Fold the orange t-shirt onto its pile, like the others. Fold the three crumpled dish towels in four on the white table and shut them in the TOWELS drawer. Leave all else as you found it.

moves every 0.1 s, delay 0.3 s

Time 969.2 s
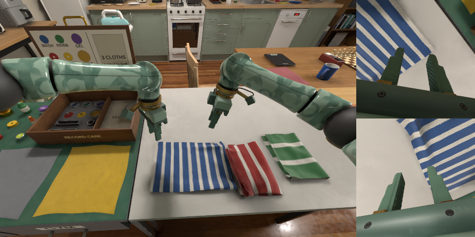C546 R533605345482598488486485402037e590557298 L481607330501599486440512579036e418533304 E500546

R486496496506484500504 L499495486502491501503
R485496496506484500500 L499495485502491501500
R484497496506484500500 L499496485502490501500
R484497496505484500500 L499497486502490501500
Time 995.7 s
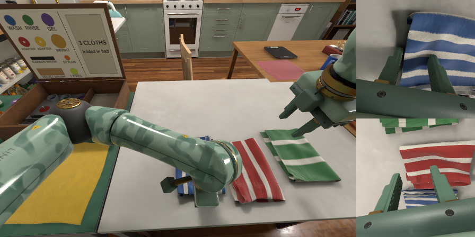C546 R573572312500599517517517403045e629532261 L516613287500599512500488599040e447555303 E500546

L500501504504500500490
L500501503504500500496
L500501504504500500500
L500501504504500500496
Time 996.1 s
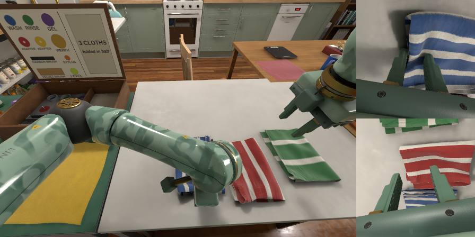C546 R573572312500599517517517403045e629532261 L516614288500599515501485599026e447555303 E500546

L500502504505499500500
L500501504505499500481
hold
L499503501501500501500
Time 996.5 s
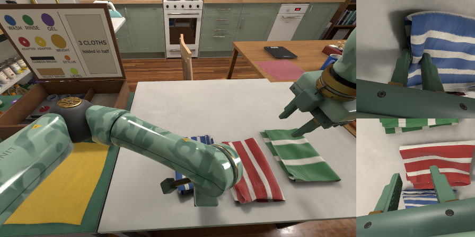C546 R573572312500599517517517403045e629532261 L516614289500598519501481598019e447554303 E500546

L499504500
L499502501
hold
L499503500
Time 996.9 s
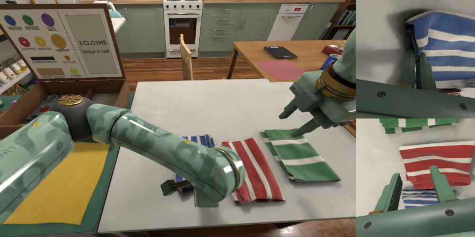C546 R573572312500599517517517403045e629532262 L516613290500597524500476597005e448553304 E500546

L499503499
L499502499
hold
L499503499
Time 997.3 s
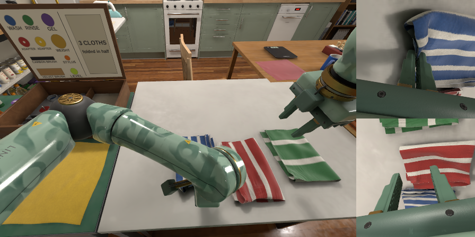C546 R573572312500599517517517403045e629532261 L516612290500597524500476597004e449552304 E500546

hold
hold
hold
L499498499500500500500
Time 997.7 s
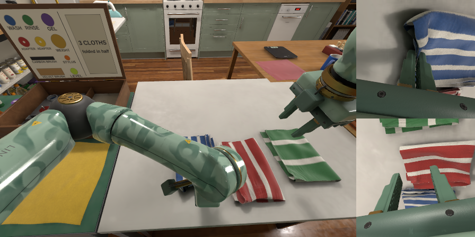C546 R573572312500599517517517403045e629532261 L516612290500597525500475597004e449552304 E500546

L499496499
L499494499500500500500
L500489501502500500500
L500486501
L500486501502501500500
L500486502
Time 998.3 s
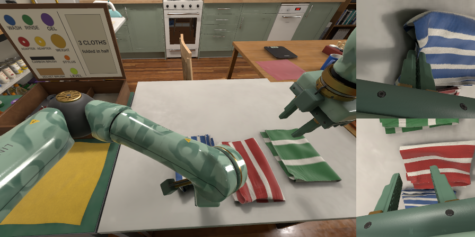C546 R573572312500599517517517403045e629532261 L516611290500597525500475597003e448550304 E500546

L500486503502500500500
L500486503
L500487503502500500500
L500489503
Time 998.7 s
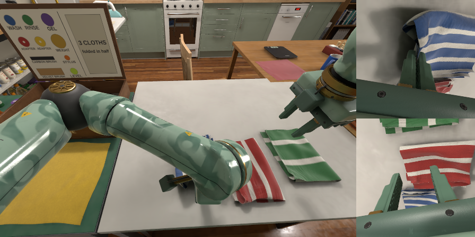C546 R573572312500599517517517403045e629532261 L516605291500596528501472596003e449545304 E500546

L500492503
hold
hold
hold
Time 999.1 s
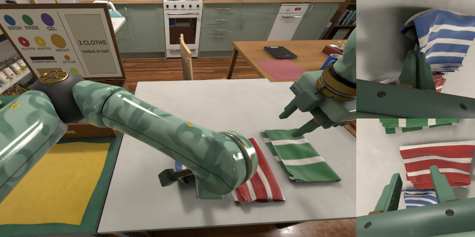C546 R573572312500599517517517403045e629532261 L516600292500595530501470595003e449541304 E500546

hold
L500494502e499500500
L499488504
L499482508
L499478510499499500500
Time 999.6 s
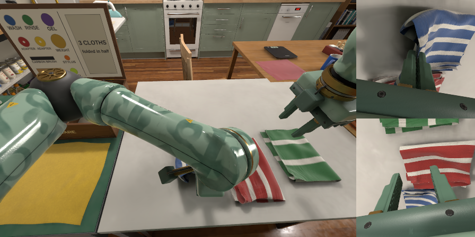C546 R573572312500599517517517403045e629532261 L516599293500595530501470595003e449540305 E500546

L499476511
L499476512499500500500
L499476512499500500500
L498477513498500500500e493492500
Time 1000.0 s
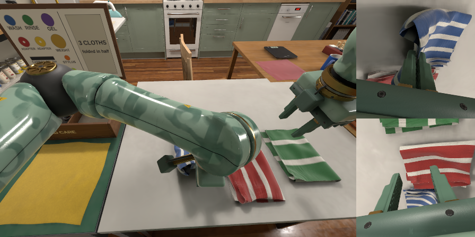C546 R573572312500599517517517403045e629532261 L516592296500596529500471596003e447536305 E500546

L497478515498500500500
L497478517497500500500
L497478518497500500500
L497478517496500500500
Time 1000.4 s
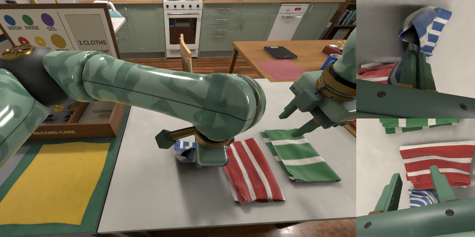C546 R573572312500599517517517403045e629532261 L515582301500596527500473596003e444530304 E500546

L496479514496500500500
L495478511497500500500
L495478505497500500500
L494477501
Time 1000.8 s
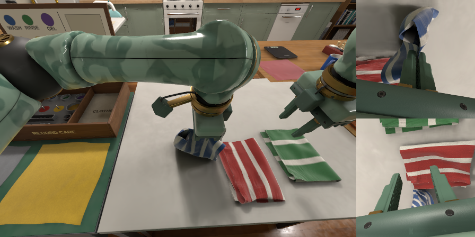C546 R573572312500599517517517403045e629532261 L514573309500598522500478598003e442527304 E500546

L492477497498499500500
L490477495e491486496
L488478492498500500500
L488478490
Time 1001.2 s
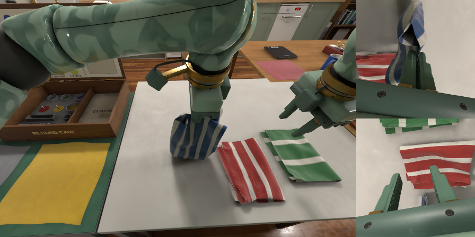C546 R573572312500599517517517403045e629532261 L512564312500598517501483598003e440521303 E500546

L489482490499500500500
L492487491499500500500
hold
L499498498
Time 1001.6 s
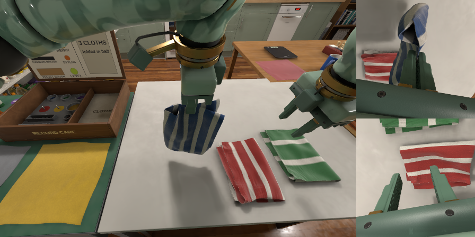C546 R573572312500599517517517403045e629532261 L507555310500599515500485599003e436514301 E500546

hold
L500499499
hold
hold
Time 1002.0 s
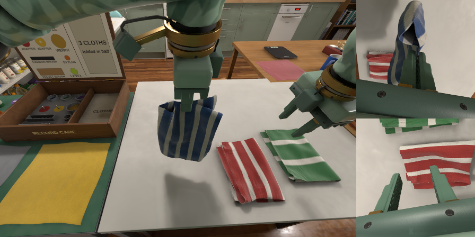C546 R573572312500599517517517403045e629532261 L505552307500599514500486599003e434511300 E500546

hold
hold
hold
hold
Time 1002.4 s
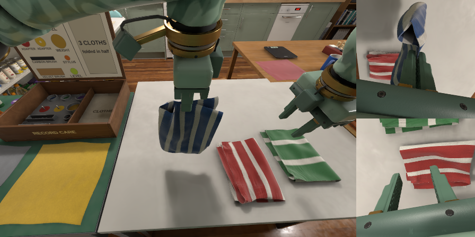C546 R573572312500599517517517403045e629532261 L505552307500599514500486599003e434511300 E500546

hold
hold
hold
hold
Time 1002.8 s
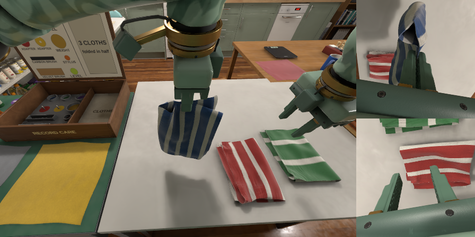C546 R573572312500599517517517403045e629532261 L505552307500599514500486599003e434511300 E500546

hold
hold
hold
hold
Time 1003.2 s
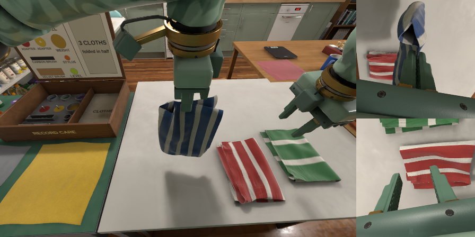C546 R573572312500599517517517403045e629532261 L505552307500599514500486599003e434511300 E500546

hold
hold
hold
hold
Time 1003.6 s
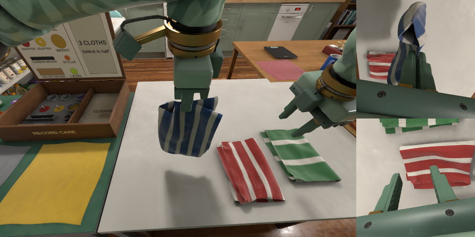C546 R573572312500599517517517403045e629532261 L505552307500599514500486599003e434511300 E500546

hold
hold
hold
hold
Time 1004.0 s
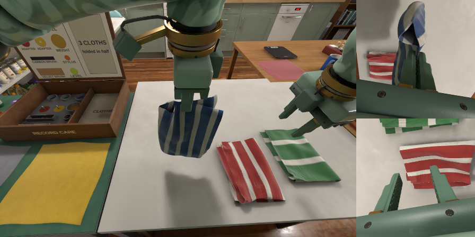C546 R573572312500599517517517403045e629532261 L505552307500599514500486599003e434511300 E500546

hold
hold
hold
hold
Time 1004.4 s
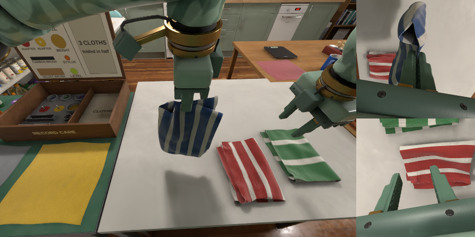C546 R573572312500599517517517403045e629532261 L505552307500599514500486599003e434511300 E500546

hold
hold
hold
hold
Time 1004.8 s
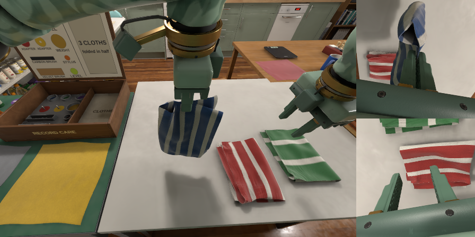C546 R573572312500599517517517403045e629532261 L505552307500599514500486599003e434511300 E500546

B500498499
B500494498
B501489496
B502483493
B502477491
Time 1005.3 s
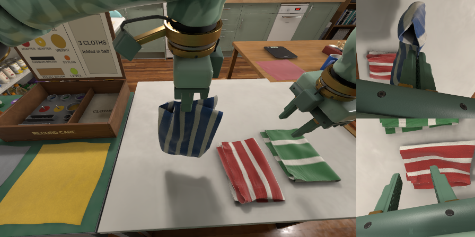C546 R573572312500599517517517403045e630532261 L505552307500599514500486599003e434511300 E500546

B502471489
B502466487
B502461485
B502456483
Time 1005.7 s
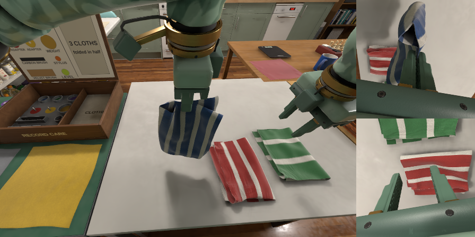C546 R573572312500599517517516403045e630532261 L505552307500599514500486599003e434511300 E500546

B503452481
B503448480
B503445479
B503441477
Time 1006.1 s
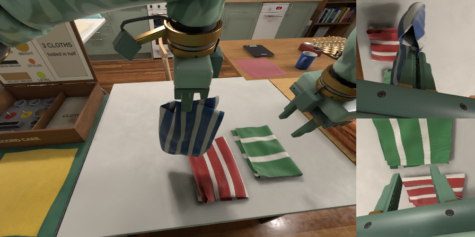C546 R573572312500599517517517403045e629532261 L505552307500599514500486599003e434511300 E500546

B503439476
B503436475
B503434474
B503433474
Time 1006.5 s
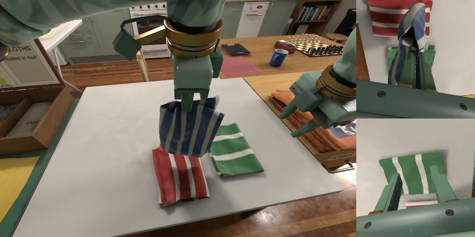C546 R573572312500599517517517403045e629532261 L505552307500599514500486599003e434511300 E500546

B504433474
B504433474
B503433474
B503433474
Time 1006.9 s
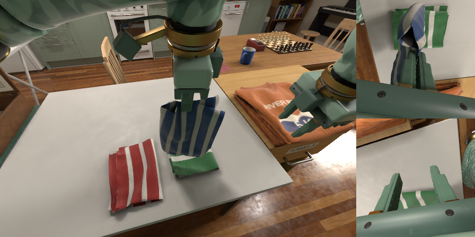C546 R573572312500599517517517403045e629532261 L505552307500599514500486599003e434511300 E500546

B503435474
B503437475
B503440477
B503444479
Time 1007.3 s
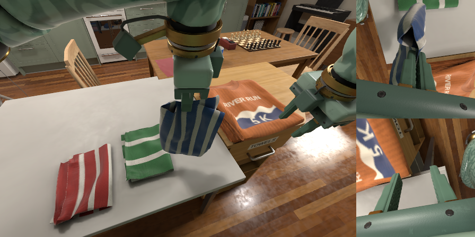C546 R573572312500599517517517403045e629532261 L505552307500599514500486599003e434511300 E500546

B503447479
B503450480
B503454482
B503459484
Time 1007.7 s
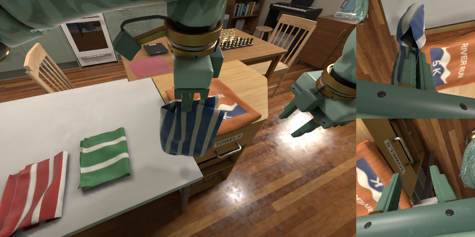C546 R572572312500599517517517403045e629532261 L505552307500599514500486599003e433511300 E500546

B502465486
B502470488
B501475491
B501480493
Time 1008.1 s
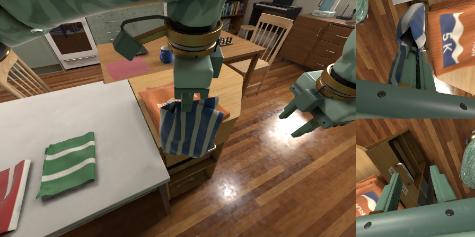C546 R572572312500599517517517403045e629532261 L505552307500599514500486599003e433511300 E500546

B501486494
B501492496
hold
hold
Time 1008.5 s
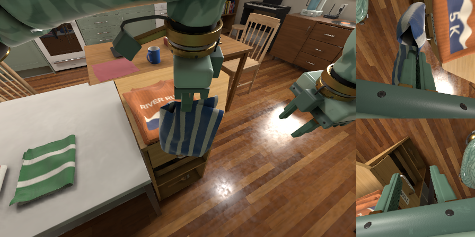C546 R572572312500599517517517403045e629532261 L505552307500599514500486599003e433511300 E500546

hold
hold
hold
hold
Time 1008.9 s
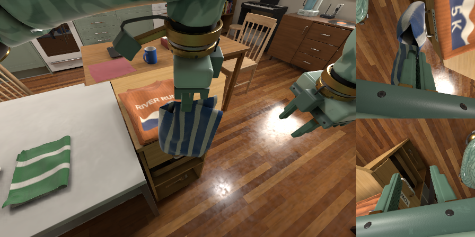C546 R573572312500599517517517403045e629532261 L505552307500599514500486599003e434511300 E500546

hold
hold
hold
hold
hold
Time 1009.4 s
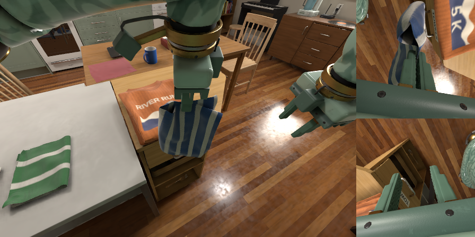C546 R573572312500599517517517403045e629532261 L505552307500599514500486599003e434511300 E500546

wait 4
R497508500503499501500
R494517500505498503500
R490527500508497504500
R487533501510496505500
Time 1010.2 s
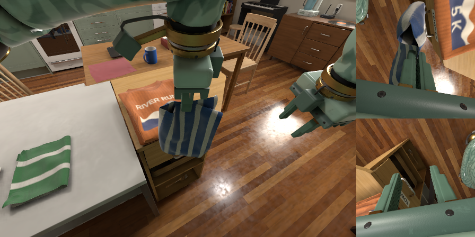C546 R573572312500599517517517403045e629532261 L505552307500599514500486599003e434511300 E500546

R485535501511496505500
R484534501511496505500
R483534502511496505500
R481533502512496506497
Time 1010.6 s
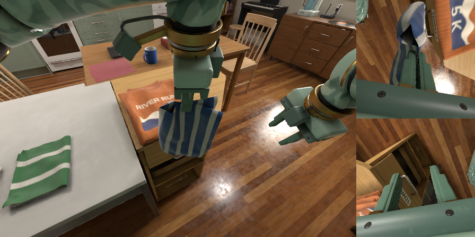C546 R569583313494596527520527406045e631538258 L505552307500599514500486599003e434511300 E500546

R480532502512495506500
R480531502511495506500
R479531502511496505500
R478529502512496505500
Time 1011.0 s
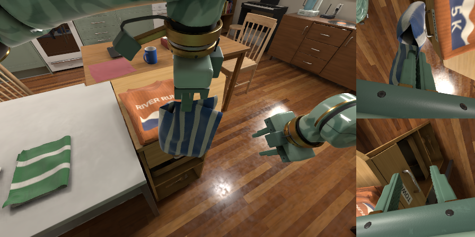C546 R562597313486590541522543413045e632546255 L505552307500599514500486599003e434511300 E500546

R477529502512496505500
R475528502513497504500e491526506
R473527501513498504500
R471526501513498504500
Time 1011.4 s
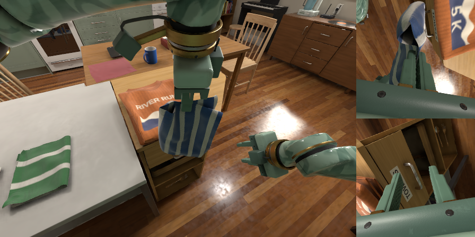C546 R553610315476581554524559423042e631555255 L505552307500599514500486599003e434511300 E500546

R470526502513498504500
R469525503514498503500
R469524505514498503500
R471522507513498504497
